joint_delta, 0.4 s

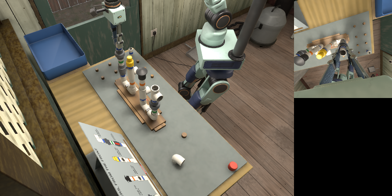R joints -18 26 6 77 -3 77 -12, 527 200 317, 1 1 -100, 58 -81 0, 25. Torso joints 415. Base. Camera 362 1001 926, 3 -61 -79, -100 -3 -1

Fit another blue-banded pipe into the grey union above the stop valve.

R498503500493497513502520 B500500500
